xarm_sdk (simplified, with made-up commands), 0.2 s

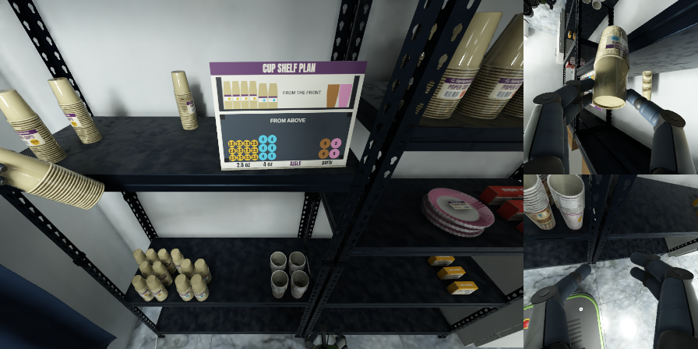R 308 -216 757, 60 -32 -73, -11 -94 32, 55, tips 0 -37 146, 12 35 146, -12 36 146. L 372 418 1420, 50 -74 -46, 85 53 6, 41, tips 0 28 145, 12 -30 146, -12 -29 147. Base. Head 0 38. Camera 116 2 1597, 79 0 -62, 0 -100 0
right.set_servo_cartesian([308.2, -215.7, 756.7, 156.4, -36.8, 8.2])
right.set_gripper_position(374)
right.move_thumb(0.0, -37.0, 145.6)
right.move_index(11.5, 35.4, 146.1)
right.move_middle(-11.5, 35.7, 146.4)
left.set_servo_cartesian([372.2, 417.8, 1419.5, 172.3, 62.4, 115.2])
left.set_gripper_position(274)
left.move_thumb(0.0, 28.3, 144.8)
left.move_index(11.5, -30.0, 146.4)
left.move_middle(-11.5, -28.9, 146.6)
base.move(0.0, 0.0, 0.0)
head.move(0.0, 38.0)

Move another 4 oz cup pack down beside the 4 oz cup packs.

right.set_servo_cartesian([308.5, -215.8, 756.6, 156.4, -36.8, 8.2])
right.set_gripper_position(375)
right.move_thumb(0.0, -36.9, 145.6)
right.move_index(11.5, 35.8, 146.2)
right.move_middle(-11.5, 35.5, 146.4)
left.set_servo_cartesian([369.0, 413.3, 1351.1, 178.6, 64.3, 124.9])
left.set_gripper_position(174)
left.move_thumb(0.0, 14.2, 140.5)
left.move_index(11.5, -16.5, 143.4)
left.move_middle(-11.5, -16.3, 143.6)
base.move(0.1, 0.0, 0.0)
